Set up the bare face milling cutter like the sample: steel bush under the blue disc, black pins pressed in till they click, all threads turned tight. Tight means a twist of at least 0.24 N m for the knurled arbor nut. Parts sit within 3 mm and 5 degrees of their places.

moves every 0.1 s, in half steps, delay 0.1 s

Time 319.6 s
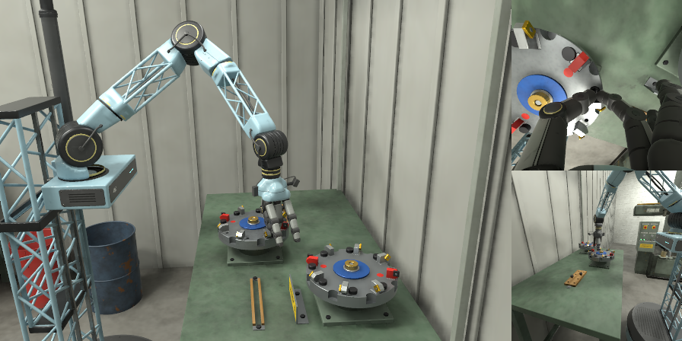C517 R510648570500600500542500409000t500487676i530612667m500510678r470612667e446502630

Rt500495501r500510492
R498498500r500507494
R498488502t500496501
R499474504m500499500e488492511
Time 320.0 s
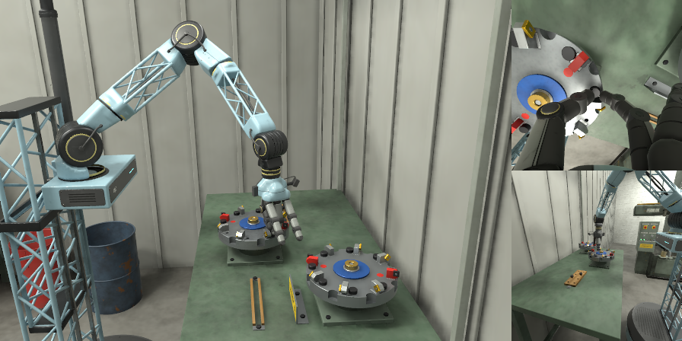C517 R510647570500600500542500409008t500483676i530624657m500515678r470624658e446502630

R502454516500502500500t500499500m500499500
R503440535500506500500t500501500
R507442568500512500500
R511454596500516502500e455490565
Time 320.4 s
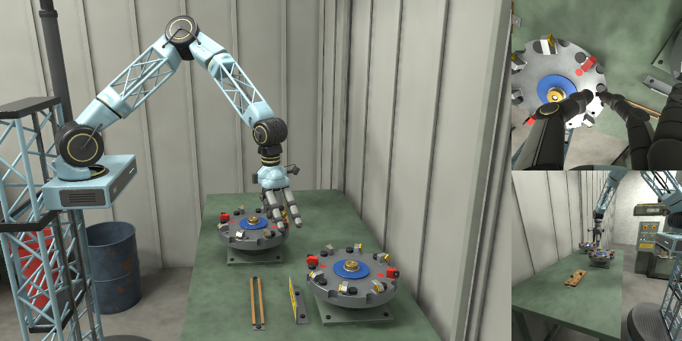C517 R510637575500600500538500408009t500482676i530625657m500514678r470625657e440497634

R516470617500518502500e457504575
R516482623500520500500e462510574
R516492623500522500500e466516570
R515500625500522500500e469522566
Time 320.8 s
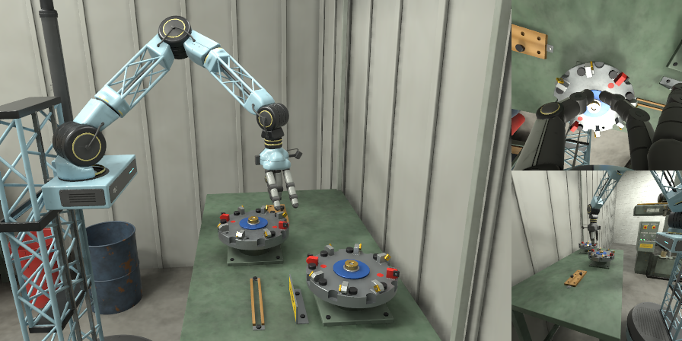C517 R514631600500600499525499403008t500483676i530625657m500514678r470625657e431497649

R515510625502520500500e473528563
R516512623502520500500e476532561
R514518621502522500500e478536560
R516522623502520500500e480540556
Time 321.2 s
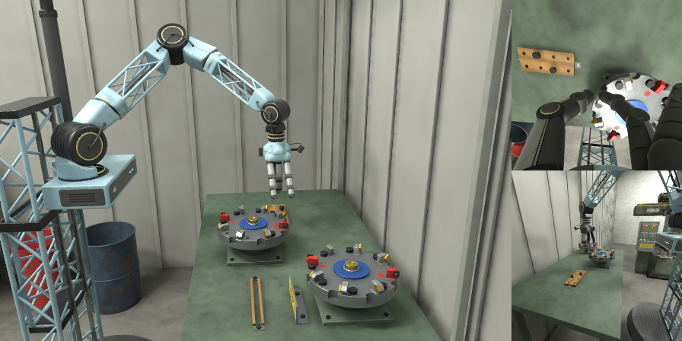C517 R517633627500600499508500400008t500483676i530625657m500514678r470625657e424503663

R516528621500520500500
R514534619500520500500
R515542615502520498500e490552547
R515548611502518498500e494558546
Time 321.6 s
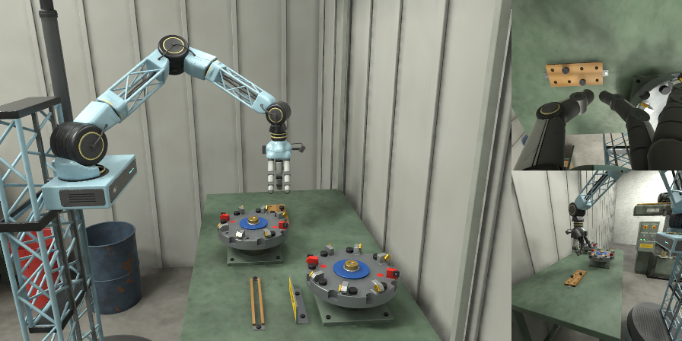C517 R520639653500600499493499400008t500483676i530625657m500514678r470625657e421513675

R511558598502516500500e499560540
R509564580502514500500e504558531
R507562549502508498500e507548521
R505550523
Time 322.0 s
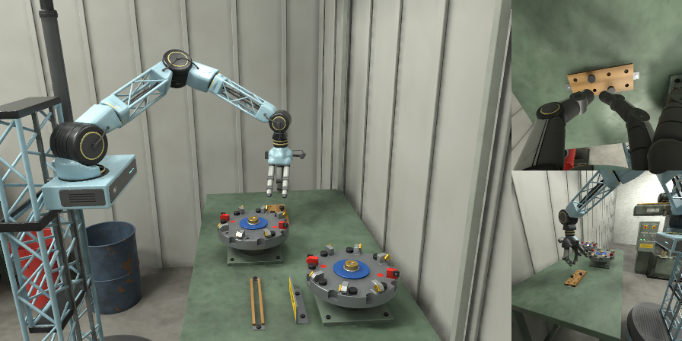C517 R522653673499600499481499402008t500483676i530625657m500514678r470625657e420526684

R501534506
R500520500
R498508498500502500500
R500502498
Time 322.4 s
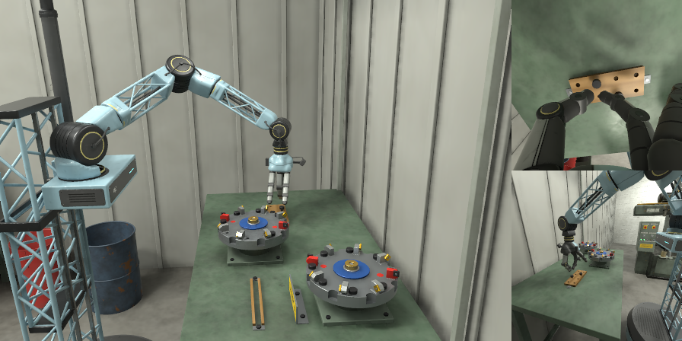C517 R523659675500600500480500402008t500483676i530625657m500514678r470625657e422531686

hold
hold
R498512498
R499524496500498498500
R501534496
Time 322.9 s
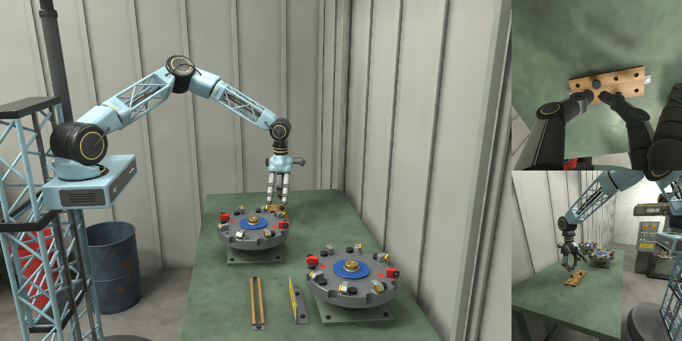C517 R523660674500600500480500402008t500483676i530625657m500514678r470625657e422532686

R500536498
R500534498
R500526498t500502500m500498500
R500514498t500505500m500495500
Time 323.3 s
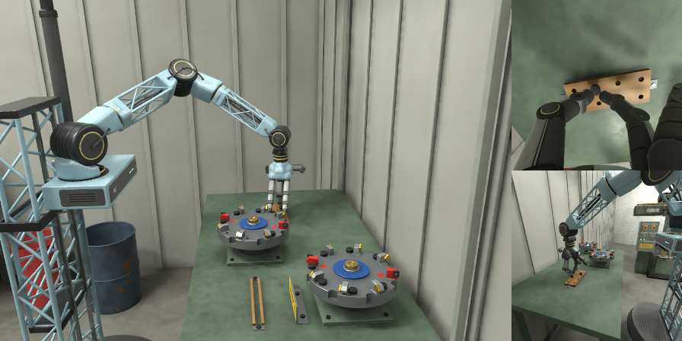C517 R523669674500600500481500402008t500483676i530625657m500514678r470625657e425536686

R500506500t500505500m500495500
Rt500505500m500494500
Rt500506499
Rt500508497i500499501m500488495r500498502
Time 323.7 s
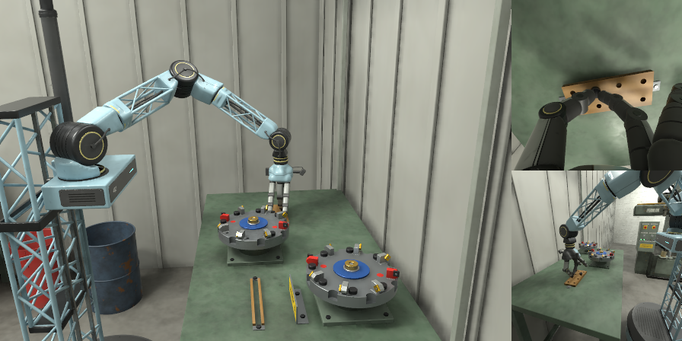C517 R523669674501600500481500402002t500486677i530625657m500511679r470625657e425537686

Rt500513494i500495504m500479490r500493506
Rt500518491i500491507m500472485r500493506
R498492500i500492507r500492506e495500503
R498476500i500492506r500492506e492490503
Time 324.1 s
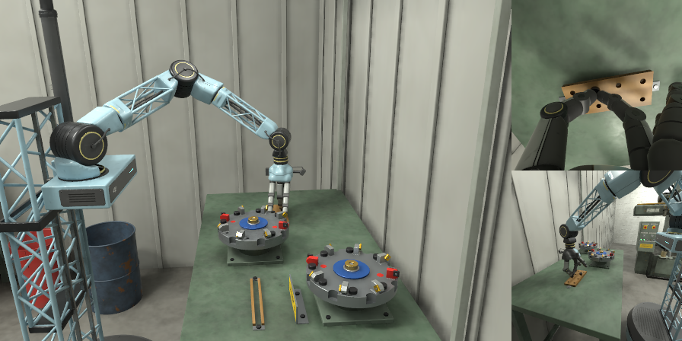C517 R523669674501600500481500402000t500488676i530619661m500510679r470620661e425537686

R498448500i500492506r500492506e486472498
R497426492i500492505r500492505e483456494
R490414468500502500500i500492505r500492505e480442485
R483412443i500492505r500492505e479432479
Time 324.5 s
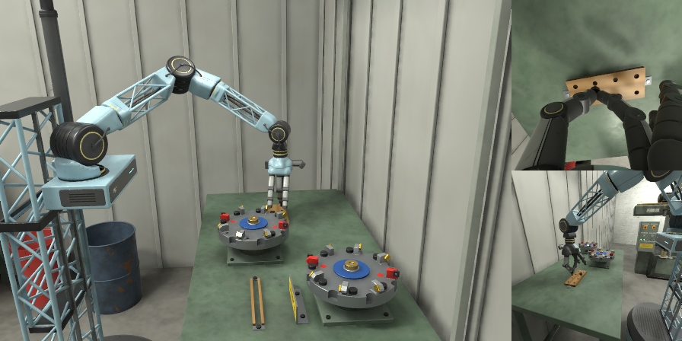C517 R522660673501600500481500402000t500488676i530610668m500510679r470610668e422531686

R473420416500504502500i500492504r500492505e482430471
R469432399500504502500i500494503r500492505e486432466
R466444390500504502500e491438464
R465452386500504502500i500495502r500497501e495444463
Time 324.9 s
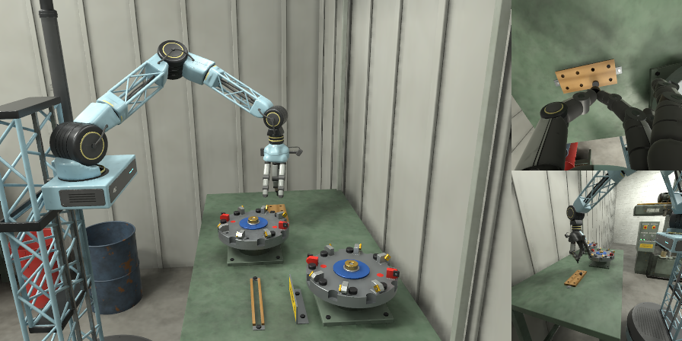C517 R517641654501600500478500402000t500488676i530600674m500510679r470600675e417512678

R463460384500506502500e497448459
R464464380e502454458
R464468378498504502500i500498501r500497501e504458456
R464472380498506500500e508462455
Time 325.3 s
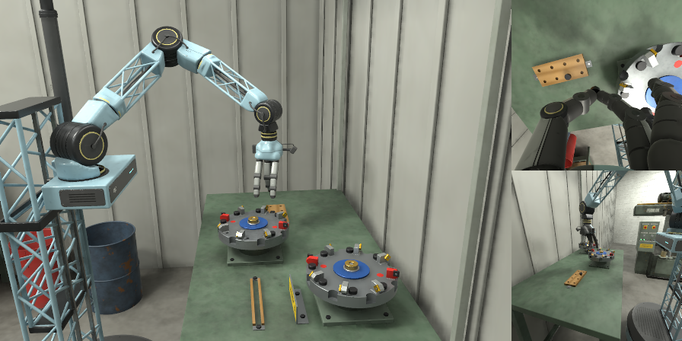C517 R509632629500600501475501403000t500488676i530596676m500510679r470597675e417501668

R462478380500506500500e512466453
R462482378500504502500
R462488376498506502500
R464494378e525480449
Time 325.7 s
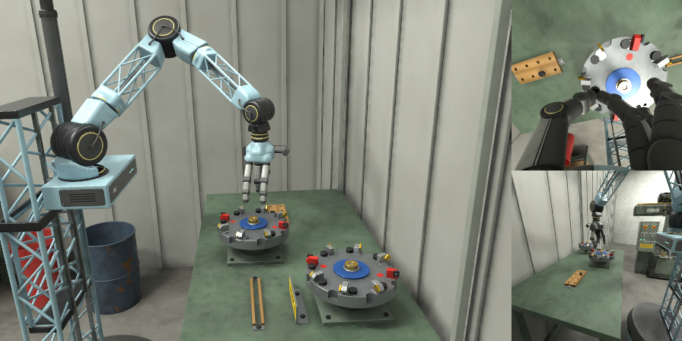C517 R501628606501600501472501404000t500488676i530595676m500510679r470595676e419495660

R462500378498504500500e531488448
R464510380500506500500e538494445
R467524388500506502500
R471538403498504502500
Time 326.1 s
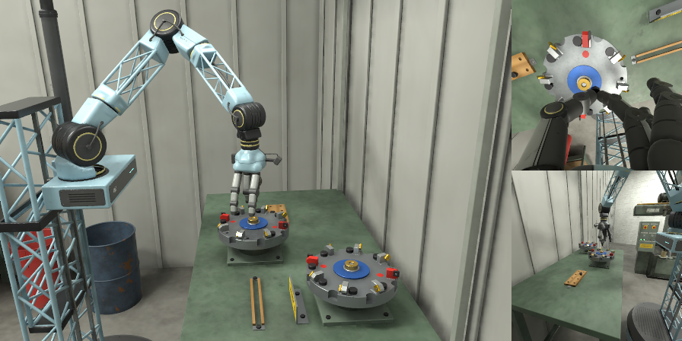C517 R492628576501600501467501406000t500488676i530595676m500510679r470595676e429492644

R480548437
R490550470
R497538492
R500522498e514516504
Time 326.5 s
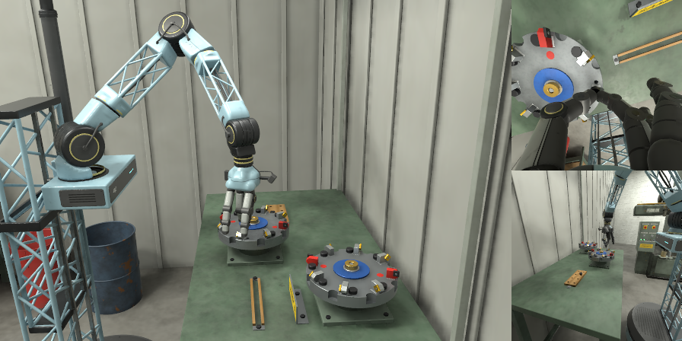C517 R488639565500600500466500406000t500488676i530595676m500510679r470595676e436496638

R500508500
hold
hold
R500500500
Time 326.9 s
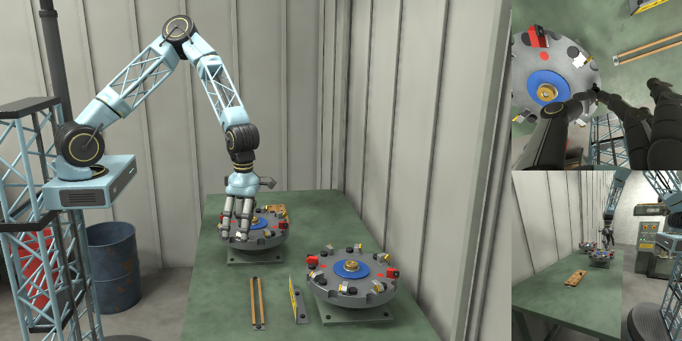C517 R489641565500600500466500406000t500488676i530595676m500510679r470595676e437497638

hold
hold
hold
R500500502
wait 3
R502502500
R504504501
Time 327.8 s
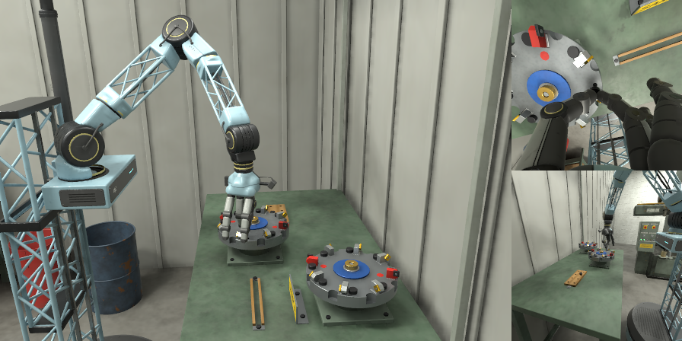C517 R489641565500600500466500406000t500488676i530595676m500510679r470595676e437497639

R504508501500500498500
R502510500
R500510498
R498510498
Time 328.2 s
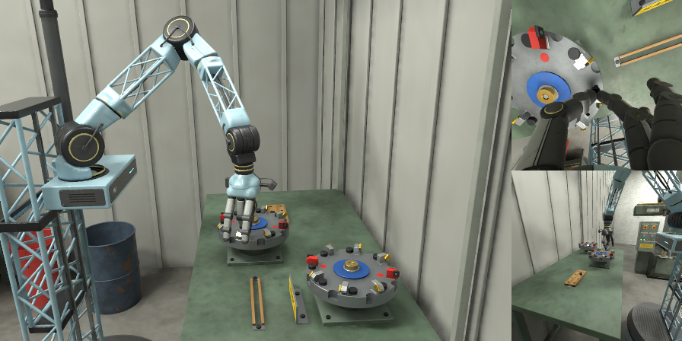C517 R489642565501600500466500406000t500488676i530595676m500510679r470595676e438497638

R500510498
R500512500
R500512500
R500514500
